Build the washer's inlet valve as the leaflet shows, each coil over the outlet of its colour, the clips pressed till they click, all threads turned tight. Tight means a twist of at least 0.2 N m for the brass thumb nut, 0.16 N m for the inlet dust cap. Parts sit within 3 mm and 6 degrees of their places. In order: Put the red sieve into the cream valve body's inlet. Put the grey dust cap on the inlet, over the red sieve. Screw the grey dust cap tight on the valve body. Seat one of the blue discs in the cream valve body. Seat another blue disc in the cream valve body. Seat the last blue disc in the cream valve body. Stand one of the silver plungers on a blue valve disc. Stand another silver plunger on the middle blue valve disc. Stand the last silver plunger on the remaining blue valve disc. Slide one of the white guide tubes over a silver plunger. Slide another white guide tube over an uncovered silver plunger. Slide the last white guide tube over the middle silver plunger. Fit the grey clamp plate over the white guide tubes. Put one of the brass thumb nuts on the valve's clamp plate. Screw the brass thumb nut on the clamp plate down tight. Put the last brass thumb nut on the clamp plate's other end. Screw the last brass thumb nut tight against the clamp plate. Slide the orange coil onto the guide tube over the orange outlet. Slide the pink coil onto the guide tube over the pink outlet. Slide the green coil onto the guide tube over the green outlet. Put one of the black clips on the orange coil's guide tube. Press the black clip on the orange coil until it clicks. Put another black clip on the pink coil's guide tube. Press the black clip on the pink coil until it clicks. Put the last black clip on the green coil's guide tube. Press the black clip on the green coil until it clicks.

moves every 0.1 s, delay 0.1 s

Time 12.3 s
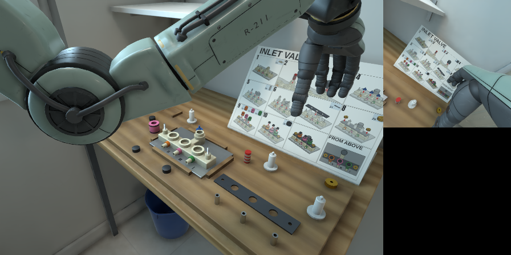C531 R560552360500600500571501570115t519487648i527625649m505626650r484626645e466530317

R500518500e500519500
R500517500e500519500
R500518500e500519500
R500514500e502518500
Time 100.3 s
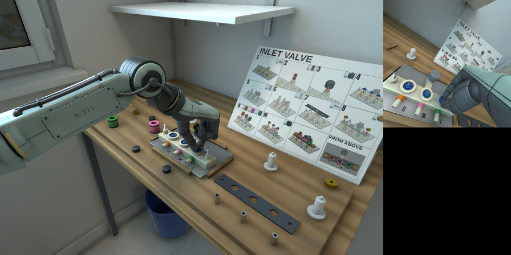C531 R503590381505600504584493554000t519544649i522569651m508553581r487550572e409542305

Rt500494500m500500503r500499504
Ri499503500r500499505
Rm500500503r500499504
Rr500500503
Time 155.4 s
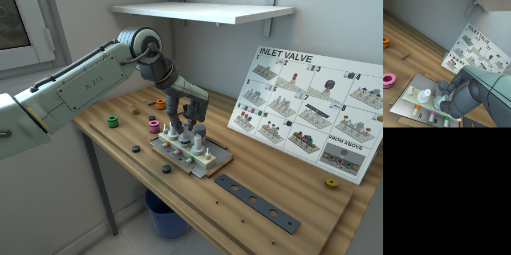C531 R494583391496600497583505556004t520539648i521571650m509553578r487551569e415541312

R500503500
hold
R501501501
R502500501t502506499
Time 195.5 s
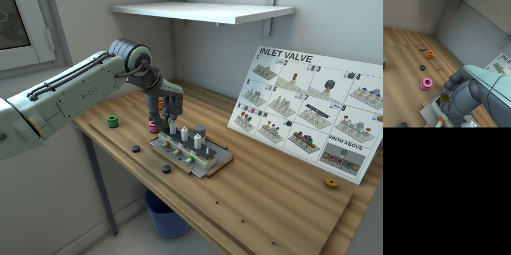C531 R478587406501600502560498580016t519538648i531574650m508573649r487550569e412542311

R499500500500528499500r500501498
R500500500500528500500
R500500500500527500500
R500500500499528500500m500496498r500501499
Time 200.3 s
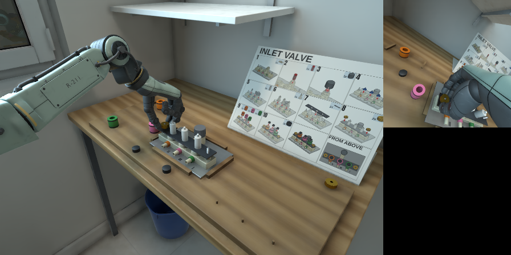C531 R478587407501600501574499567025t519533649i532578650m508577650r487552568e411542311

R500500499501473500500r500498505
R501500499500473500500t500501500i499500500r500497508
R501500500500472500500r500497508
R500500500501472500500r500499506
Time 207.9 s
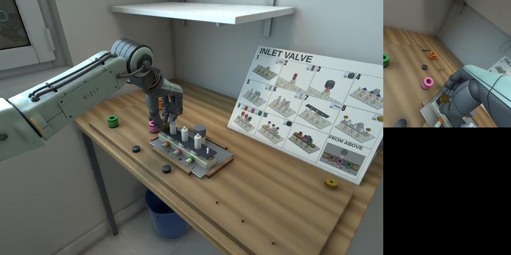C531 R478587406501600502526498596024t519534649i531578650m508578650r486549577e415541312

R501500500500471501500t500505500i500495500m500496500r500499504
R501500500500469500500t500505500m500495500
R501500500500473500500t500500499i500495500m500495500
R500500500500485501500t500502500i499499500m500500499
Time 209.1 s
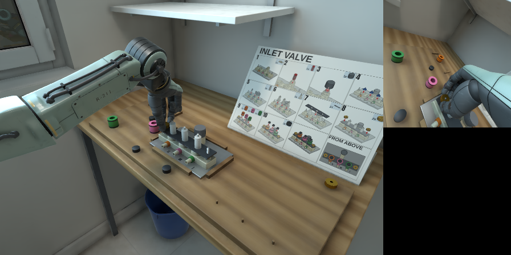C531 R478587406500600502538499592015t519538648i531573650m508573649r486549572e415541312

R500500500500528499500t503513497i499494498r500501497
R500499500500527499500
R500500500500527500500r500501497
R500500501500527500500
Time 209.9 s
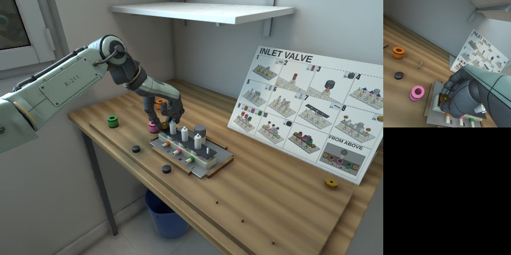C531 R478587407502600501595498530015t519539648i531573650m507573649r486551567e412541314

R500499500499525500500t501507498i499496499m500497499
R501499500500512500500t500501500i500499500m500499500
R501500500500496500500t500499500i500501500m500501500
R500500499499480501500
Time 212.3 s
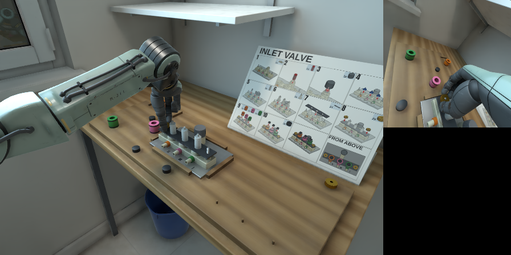C531 R478587406500600502519498598016t519538649i531573650m508574649r487549574e418541315

R499500500500529499500t502511497r500501497
R500500500500528499500t503512497i499493498m500495498r500501497
R500500500500528500500r500501497
R500500500500527500500r500501497
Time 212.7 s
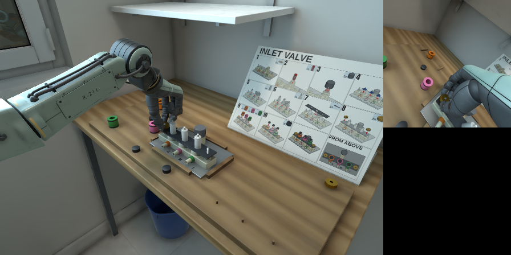C531 R478587406500600502555499584015t520538649i531573650m508573649r486550571e412542310

R499500500500527499500r500501497
R499500501500527499500
R500500501500527500500
R500500501500528500500
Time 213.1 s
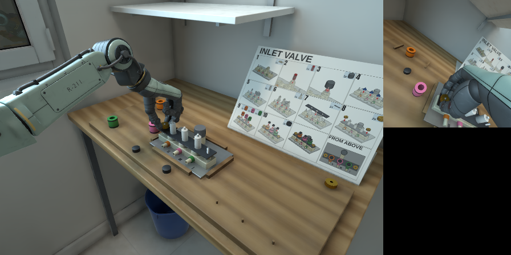C531 R478587406501600501587498549015t520538649i531573650m508573649r486551568e411542311

R500500501499530500500
R500500501499531500500
R500500500500523500500
R500499500500510500500
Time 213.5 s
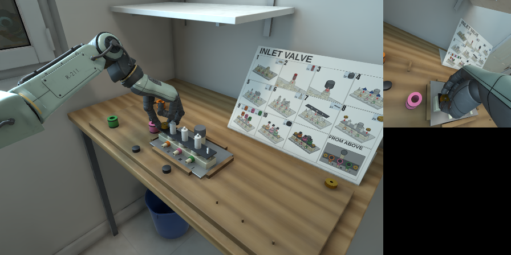C531 R478587407502600501599497515015t520538649i531573650m508573649r486551568e413541318

hold
hold
Rt502508498i499495499m500497499r500501500
R500500500499497500500t500502500i500499500m500499500r500501500
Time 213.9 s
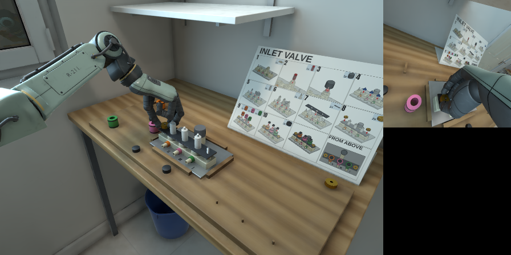C531 R478587407502600500599498514016t520538649i531573650m508573649r486551568e413541319

R500500500500486500500t500499500i500501500m500501500r500499500
R500500500500474501500r500499500
R500500499500469500500i500501500m500501500
R500500500501470500500t500499500i500501500m500501500
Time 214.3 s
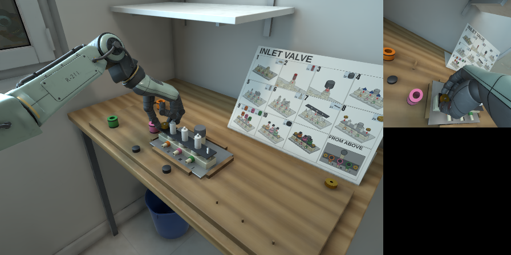C531 R478587406502600500589498545019t520536649i532574650m508575649r486550568e412541313

R500500500501472500500t500497500i500503500m500503500
R500500500500473500500m500503500
R500500499500474500500m500502500
R500500499501474500500t499500500i500501500r500499504
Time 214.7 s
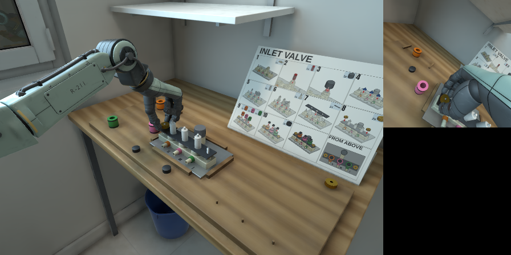C531 R478587407501600501558498581025t520533649i532577650m508578649r486550568e412542310

R500500499500473500500r500499506
R501500500500472500500i499501500r500499507
R501501500500472501500r500499507
R500501500500471501500t500505500i499495500m500498501r500499506
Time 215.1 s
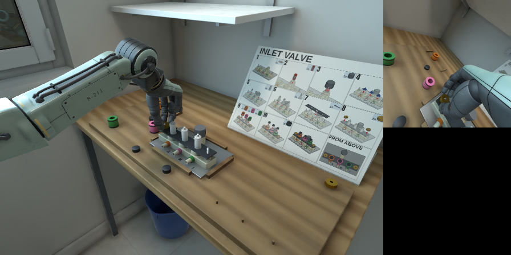C531 R478587407501600502524498597025t519534649i531578650m508578649r487549576e416541313

R500501499500469501500t500506500i500494500m500496501
R501500499500470500500t500503500i500494500m500496501
R501499500500482500500t500500499i500499500m500495500
R500500500499494501500t500507498i499496498m500498498
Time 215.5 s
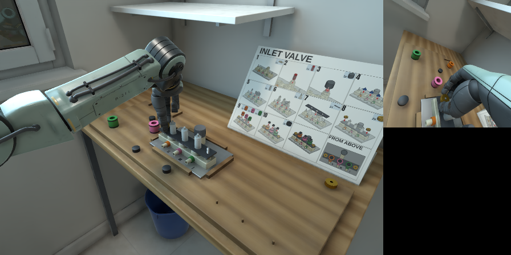C531 R478587407500600503484497599019t520536649i531574651m508573651r487548579e424539318

Rt501512497i499494498m500497498r500500497
R500500500499503500500t501513497i499493498r500500496
R500499500500515500500t501510498i499494499
R499500500500528500500i499494498r500500497
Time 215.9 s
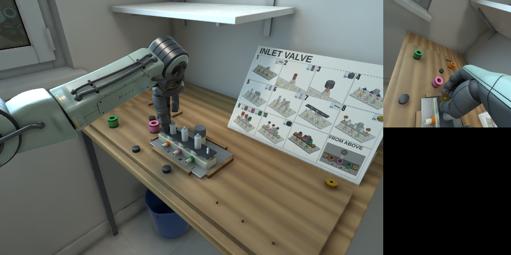C531 R478587406500600502494498600017t519538649i531574651m508574650r487548576e422540317

R499500500500532500500r500500497
R499500500500530499500t502512497i499493498r500500497
R499500500500528499500t502513496i499492498m499495498r500501497
R500500500500528500500t503513496r500501497
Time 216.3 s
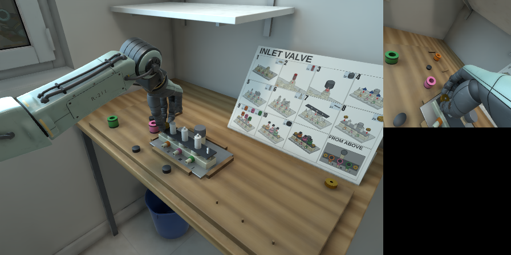C531 R478587406501600501540499592016t519538649i531574650m508574650r487549572e414541312

R500500500500527500500r500501497
R500500500500527499500i498492497r500501497
R500500500500527499500m500496498r500501498
R500499501500527499500
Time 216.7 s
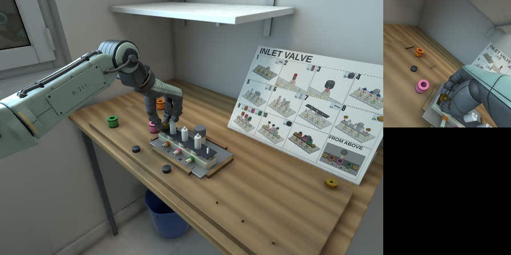C531 R478587406501600501577498563016t520538649i531574650m508573649r487550568e411542310

R500499501500527500500r500502499
R500499501500528500500
R500500500500530500500
R500499500500529500500t501510497i499494498m500498499
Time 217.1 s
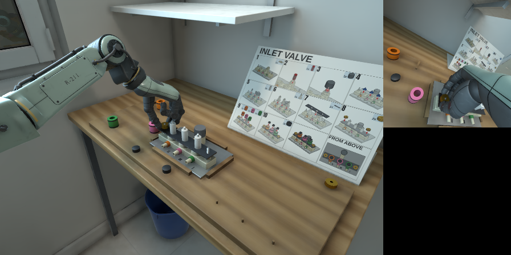C531 R478587406502600501596498529016t520538649i531573650m508573649r487552567e412541315

R500499500499518500500t500503500i500498500m500499500
R500500500499503500500t500499500i500501500m500501500
R500499500500486500500
R500500500500473501500i500501500m500501500
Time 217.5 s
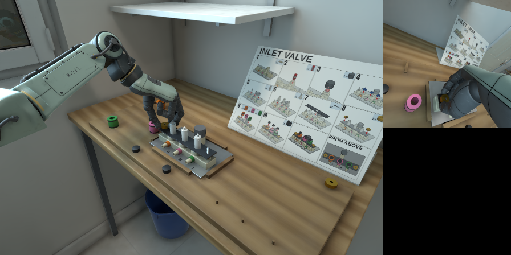C531 R478587407502600501596498528019t520536649i531575650m508574649r487552567e413541317

R500500499500469500500t500500499i500501500m500501500
R500500499500471500500t500497500i500503500m500503500
R500500500500472500500t500497500m500503500
R500500500501472500500t500498500
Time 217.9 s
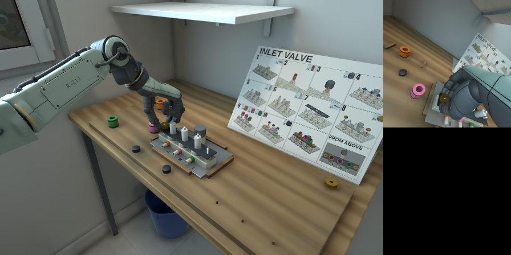C531 R478587407502600501574498567024t520534649i531578650m508577649r487552567e411542311

R500500499501473500500i500501500r500498505
R500500499501474500500r500499506
R500500500500474500500t500501500r500499506
R500500500500473501500r500499506
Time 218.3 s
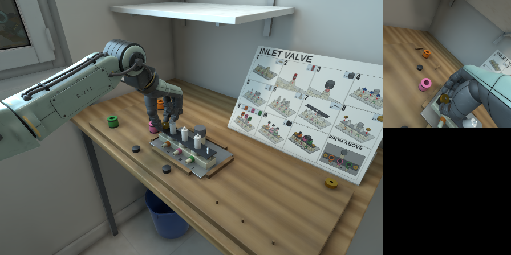C531 R478587406501600501540498591025t520534648i531578650m508578649r487550574e413542311

R501500500500472501500r500498505
R501500500500470500500t500503500i499495499m500497500r500498505
R500501500500468501500t500504500i499494499m500496500
R501500500500470501500t500504500i500495500m500496500
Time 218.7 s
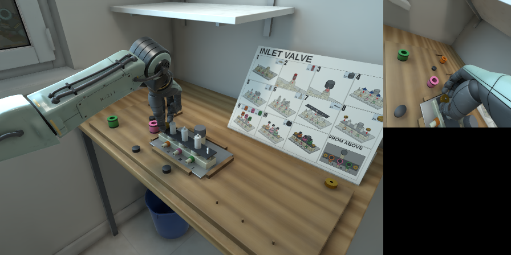C531 R478587406500600502500498600020t520536649i531574650m508575650r487548580e420540316

R501500500500482501500t500499500i500501500m500496500
R500500500t500503499i500499500m501500500
Rt500508498i499497499m500499499r500501497
R499500499500503500500t500510498i499496499m500498499r500500496
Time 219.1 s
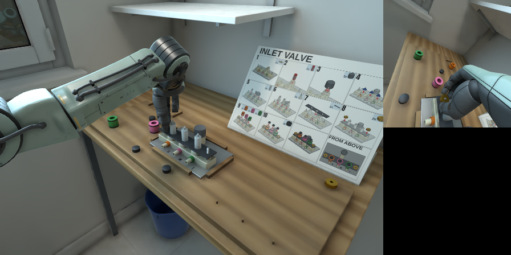C531 R478587406499600502485498599018t520537648i531574650m508574649r487549578e424539319

R500500500500515500500t501507499m500498499
R500500500499527500500t501507498r500500497
R499500500500531500500t501508498i499495499m500497499r500500497
R499500500500530499500t501509497i499495498m500496498r500500497
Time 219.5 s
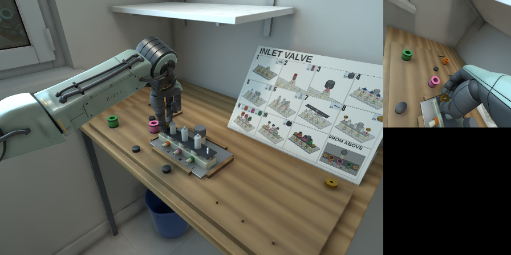C531 R478587406500600502518498598017t519537648i530574650m508574649r487548574e417541314

R499500500500529499500t502511497i499494498m500495498r500501497
R500500500500528499500r500501497
R500499500500527499500r500501497
R499500500500527500500r500501497
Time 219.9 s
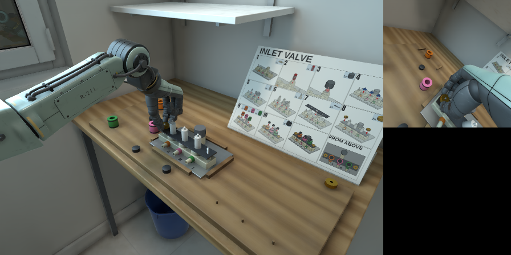C531 R478587406501600501563498578017t520538648i531574650m508573649r487550570e412542310

R499500500500527500500
R500499500500527500500
R500499501500527500500r500502499
R500500501500528499500
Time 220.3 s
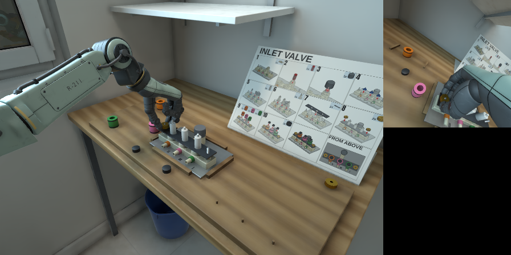C531 R478587406501600501589498545017t520538648i531574650m508573649r487551568e411542312

R500500501499530500500
R500499501499529500500t502508498i499495499m499497499
R500500500499518500500t501503500i500498500m500499500
R500500500500503500500t500499500i500501500m500501500r500499500
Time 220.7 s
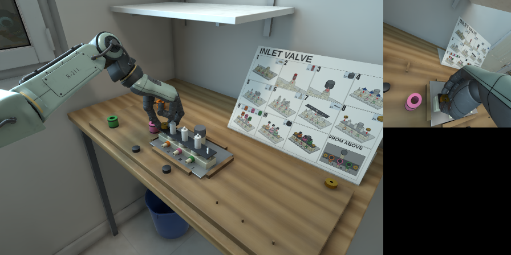C531 R478587407502600500599498514018t519536649i531574650m508573649r487552568e413541319

R500500500500486501500
R500500499500473501500i500501500m500501500
R500500499500469500500t500499500i500501500m500501500
R500500500500471499500i500502500m500502500
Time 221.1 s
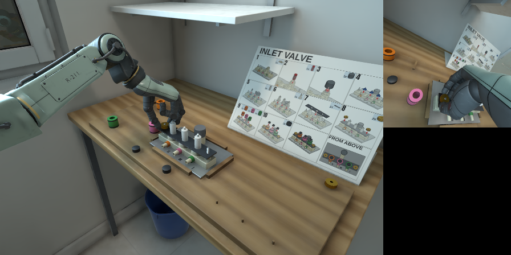C531 R478587406502600500587498550021t520535649i531576650m508575649r487551568e412541313

R500500500500472500500
R500500500501473500500
R500500499501473500500
R500500499500473500500
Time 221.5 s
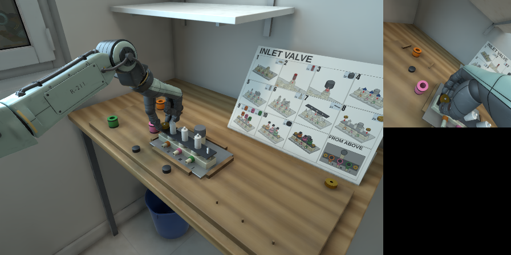C531 R478587406502600501558498581023t520535649i531577650m508576649r487551568e412542310

R500500500500474501500m500501500r500499503
R500500500500473501500m500502500r500499506
R501500500500472500500i500501500r500497508
R501500500500471500500t500504500i500496500m500497501r500498509
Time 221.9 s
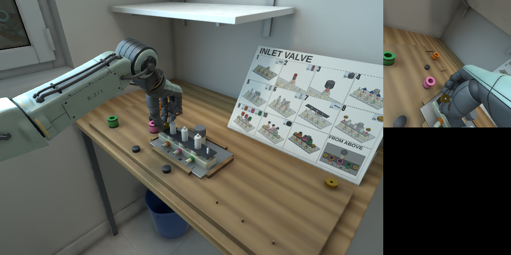C531 R478587407501600502524498597024t520535649i531578650m508578649r487549574e416541313

R500501499500469501500t500505500i500495500
R501500500500470501500t499500500i500495500m500495500
R501499500500481501500t499501500i500499500m500499500
R500500500t500507498i499498499m500498499r500501499
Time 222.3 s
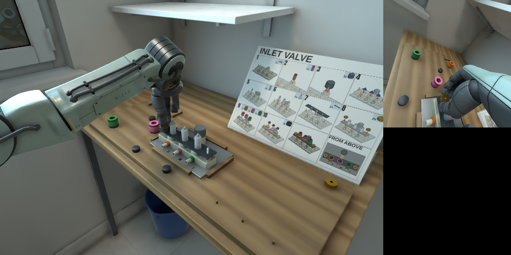C531 R478587407500600502484498599019t519535649i531574650m508574650r487548580e424539319

Rt501513497i499495498m500497498r500500496
R499500500500503500500t501514496i499494498m500495498
R500500500500515500500t501509498i500495499m500497499r500500496
R500500500500528500500r500500497
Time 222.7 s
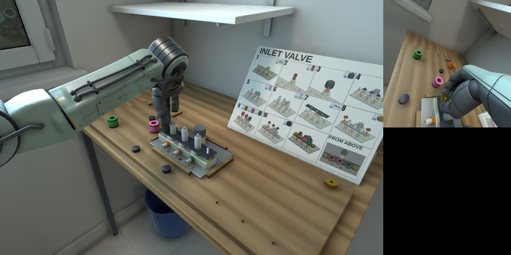C531 R478588406500600502494498600017t519538649i531574650m508574650r487548576e422540317

R499499500500532500500t502510497i499495498m499496498r500500497
R499500500500530500500t502512497i499494498r500501497
R500500501500528499500m500495498r500501497
R500499501500528499500t503512497i499494498r500501497
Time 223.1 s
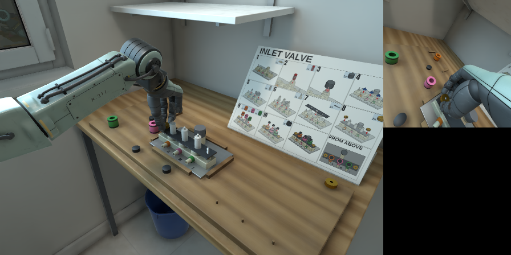C531 R478588406500600502540498592017t519538649i531574650m508574649r487549571e414541312

R499499500500527500500r500501497
R499500500500526500500
R500500501500527499500
R500499501500527499500r500502499
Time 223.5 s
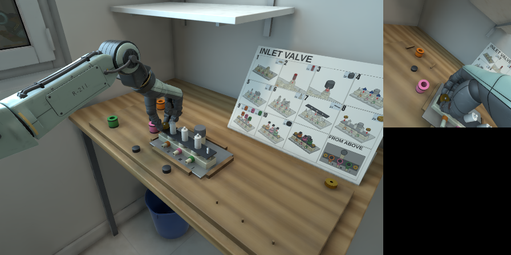C531 R478588406501600502577498563017t519538649i531574650m508574650r487550569e411542310

R500499501500527500500
R500500501499529500500
R500500501499530500500
R500499501499529500500
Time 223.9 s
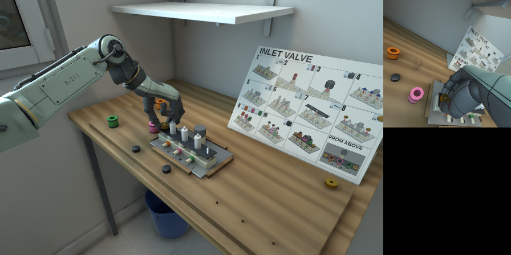C531 R478588406502600501596498529017t520538649i531574650m508574650r487552568e412541316

R500499500499518500500
hold
hold
Rt502509498i499495499m500497499
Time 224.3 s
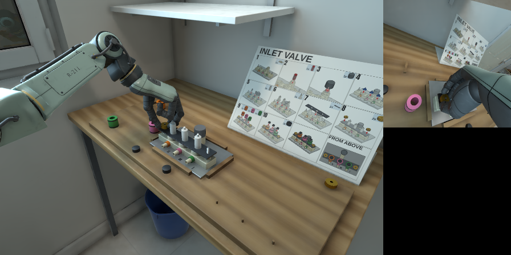C531 R478588406502600500599498513017t520538649i531574650m508574650r487552568e413541319

R500500500500498500500t501503499i500498499m500499499
R500500500500486500500t499500500i500500499m500501500
R500500500500473500500t500499500i500501500
R500500499500469500500i500501500m500501500
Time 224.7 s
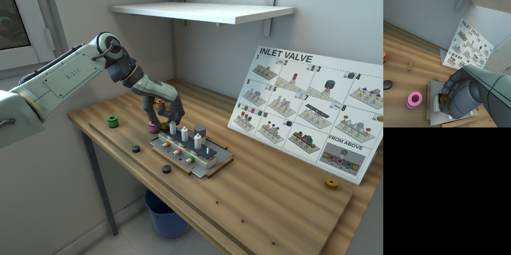C531 R478588407502600500594498534019t520536649i531575649m508575650r487552568e412541315

R500499499500471500500t500499500i500502500m500501500
R500500500501472500500t500498500i500503500m500503500
R500501500501473500500i500502500
R500501499500474500500
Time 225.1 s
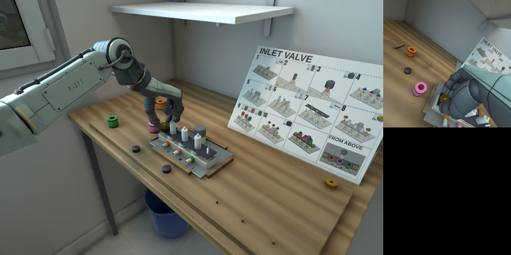C531 R478588406501600501567498575024t520534649i531578650m508578650r487552568e411542310

R500500500500474500500r500499503
R500499500501473500500r500497507
R500500499501472501500i499500500r500497508
R501501499500472501500r500498507
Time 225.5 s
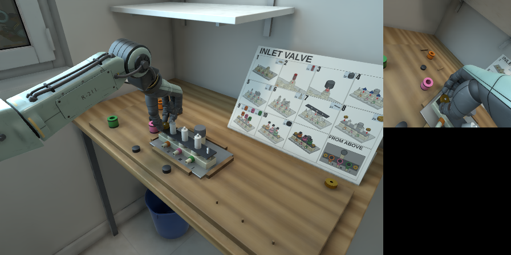C531 R478587406501600502535498594024t520534649i531578650m508578650r487549574e414541312

R501500500500471500500t500504500i500498500m500497500r500499505
R500500500500469500500t500505500i500497500m500495500
R501500500499470501500t500505500i500496500m500495500r500500502
R501500500499481501500t499500499i500496500m500498500
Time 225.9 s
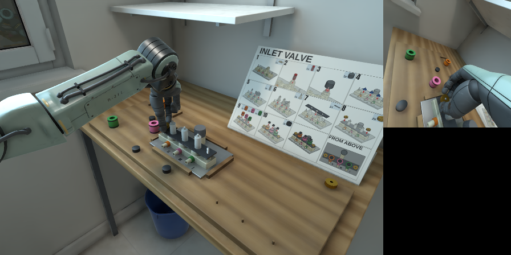C531 R478587406500600502486498599019t521536649i531575650m508574650r487548580e423540318

Ri500496500m500501499
Rt499506498i499500500m500498499
R499500499500503500500t500512498i499499499m500495499r500500497
R500500500500515500500t501513498i499498499r500500496
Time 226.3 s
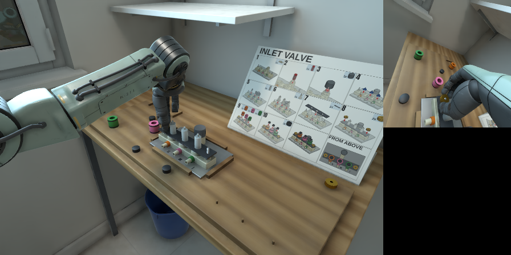C531 R478587406500600502489498599018t519537649i530575650m509574650r487548578e424539319

R500500500500528500500t502511498i500497499m499495498
R499500500500532500500i500496499r500500496
R499501501500530500500t501512497m499494498
R500501501500528499500t501513496i499494498m500493497r500500497
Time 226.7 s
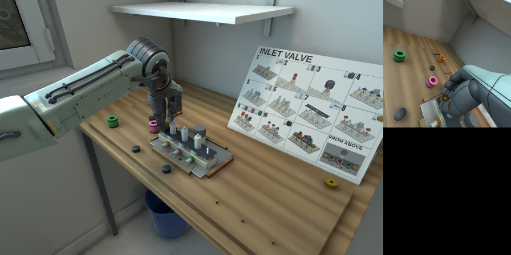C531 R478587406500600502535498594017t520537649i531574650m508573650r487548574e415541313

R500500500500528499500t502514496r500501497
R500500500500527500500r500501497
R500500501500526500500r500501497
R499500501500527499500r500501497
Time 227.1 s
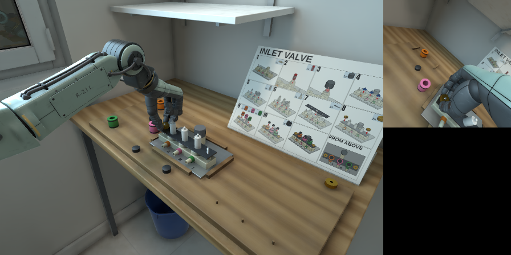C531 R478587406501600502566498575017t520538649i531574649m508573650r487549570e412542310

R500500501500527499500
R500500501500527500500
R500500501500528500500r500502499
R500500501499530500500
